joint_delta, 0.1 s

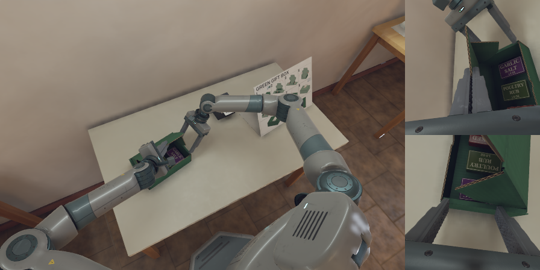R joints 66 39 -81 88 94 -63 -49, 644 -135 91, 0 49 -87, 100 0 0, 83. L joints 92 36 -109 121 32 -38 12, 622 -13 249, 51 -61 -60, -76 1 -65, 2. Torso joints 766. Base. Camera 161 203 1149, 38 -35 -85, -63 -78 4

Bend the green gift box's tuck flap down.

R496494492493488501505501 L355518556548192394513498 T499 B500500500
